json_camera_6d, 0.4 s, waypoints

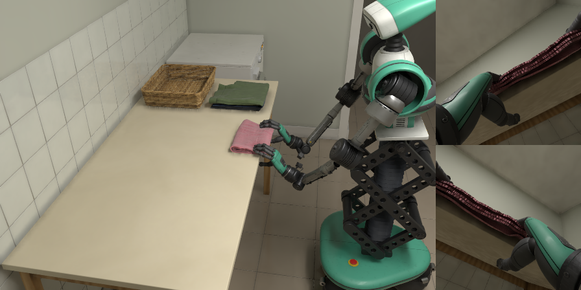R 217 -54 2141, -99 7 10, -11 -86 -50, 67, tips 15 6 124, 21 88 125, 4 88 125, -13 88 122, -28 90 109. L 176 45 1979, -93 -9 35, 10 87 49, 67, tips 15 -6 124, 21 -88 126, 4 -88 125, -13 -88 121, -28 -90 109. Base. Camera 1046, -4 -86 -52
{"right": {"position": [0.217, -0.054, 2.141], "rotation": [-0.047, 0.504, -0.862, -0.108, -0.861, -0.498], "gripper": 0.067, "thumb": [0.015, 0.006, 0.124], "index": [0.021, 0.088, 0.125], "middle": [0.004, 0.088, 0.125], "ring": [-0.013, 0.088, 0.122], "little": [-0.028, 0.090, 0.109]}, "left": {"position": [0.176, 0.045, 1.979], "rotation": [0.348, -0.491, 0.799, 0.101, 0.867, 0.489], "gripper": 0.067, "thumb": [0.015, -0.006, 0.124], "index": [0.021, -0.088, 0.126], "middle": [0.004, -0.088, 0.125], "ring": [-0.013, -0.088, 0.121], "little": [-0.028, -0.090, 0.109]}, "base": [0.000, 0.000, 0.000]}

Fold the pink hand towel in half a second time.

{"right": {"position": [0.223, -0.064, 2.133], "rotation": [-0.047, 0.504, -0.863, -0.112, -0.861, -0.496], "gripper": 0.062, "thumb": [0.015, 0.006, 0.124], "index": [0.021, 0.083, 0.125], "middle": [0.005, 0.083, 0.125], "ring": [-0.013, 0.088, 0.122], "little": [-0.028, 0.090, 0.109]}, "left": {"position": [0.179, 0.034, 1.971], "rotation": [0.356, -0.489, 0.796, 0.101, 0.867, 0.487], "gripper": 0.062, "thumb": [0.015, -0.006, 0.124], "index": [0.021, -0.083, 0.125], "middle": [0.004, -0.084, 0.125], "ring": [-0.013, -0.088, 0.121], "little": [-0.028, -0.090, 0.109]}, "base": [0.000, 0.000, 0.000]}
